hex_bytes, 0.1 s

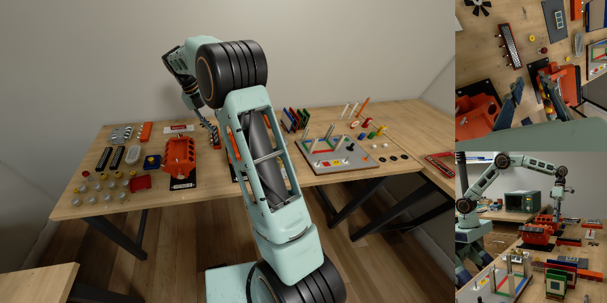R -53 442 595, 38 92 5, 91 -39 14, 41. Base. Camera 1392, 0 71 70, 100 0 0

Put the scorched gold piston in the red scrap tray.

6F781A7F96DD7FF803C36800800800
